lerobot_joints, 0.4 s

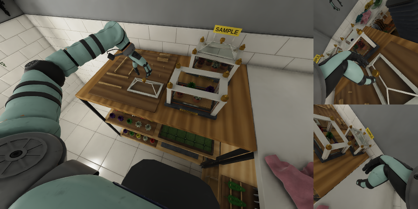R joints 76 107 -40 127 120 -81 60, 431 -299 286, 0 0 -100, 98 21 0, 29, tips 13 19 105, 18 60 105, 3 60 106. L joints 69 68 -51 80 145 -92 -40, 543 269 114, 0 0 -100, 0 100 0, 38, tips 13 -15 105, 20 -64 105, 6 -65 105. Torso joints 206. Base. Head 20 47. Camera 155 27 494, 51 23 -83, 34 -94 -6
{"right_j1.pos": 76.2, "right_j2.pos": 106.7, "right_j3.pos": -40.3, "right_j4.pos": 127.2, "right_j5.pos": 120.4, "right_j6.pos": -81.0, "right_j7.pos": 60.4, "right_grip.pos": 36, "right_thumb_x.pos": 13.0, "right_thumb_y.pos": 18.8, "right_thumb_z.pos": 104.8, "right_index_x.pos": 17.5, "right_index_y.pos": 59.9, "right_index_z.pos": 104.9, "right_middle_x.pos": 3.3, "right_middle_y.pos": 60.1, "right_middle_z.pos": 105.8, "left_j1.pos": 68.8, "left_j2.pos": 67.8, "left_j3.pos": -50.9, "left_j4.pos": 79.8, "left_j5.pos": 145.1, "left_j6.pos": -92.4, "left_j7.pos": -39.8, "left_grip.pos": 47, "left_thumb_x.pos": 12.5, "left_thumb_y.pos": -14.5, "left_thumb_z.pos": 104.7, "left_index_x.pos": 19.9, "left_index_y.pos": -64.4, "left_index_z.pos": 105.2, "left_middle_x.pos": 5.8, "left_middle_y.pos": -65.0, "left_middle_z.pos": 105.2, "t1.pos": 205.7, "forward.pos": 0.0, "left.pos": 0.0, "turn_left.pos": 0.0, "pan.pos": 20.1, "tilt.pos": 47.0}

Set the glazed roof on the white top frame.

{"right_j1.pos": 76.2, "right_j2.pos": 106.6, "right_j3.pos": -40.3, "right_j4.pos": 127.2, "right_j5.pos": 120.4, "right_j6.pos": -81.1, "right_j7.pos": 60.4, "right_grip.pos": 36, "right_thumb_x.pos": 12.4, "right_thumb_y.pos": 18.2, "right_thumb_z.pos": 104.5, "right_index_x.pos": 17.5, "right_index_y.pos": 59.9, "right_index_z.pos": 104.9, "right_middle_x.pos": 3.3, "right_middle_y.pos": 60.1, "right_middle_z.pos": 105.8, "left_j1.pos": 67.3, "left_j2.pos": 67.3, "left_j3.pos": -50.7, "left_j4.pos": 79.8, "left_j5.pos": 143.9, "left_j6.pos": -91.2, "left_j7.pos": -41.1, "left_grip.pos": 47, "left_thumb_x.pos": 12.7, "left_thumb_y.pos": -14.3, "left_thumb_z.pos": 104.7, "left_index_x.pos": 19.6, "left_index_y.pos": -64.3, "left_index_z.pos": 105.2, "left_middle_x.pos": 5.8, "left_middle_y.pos": -65.1, "left_middle_z.pos": 105.1, "t1.pos": 205.7, "forward.pos": -0.2, "left.pos": 0.2, "turn_left.pos": 0.0, "pan.pos": 20.0, "tilt.pos": 47.0}
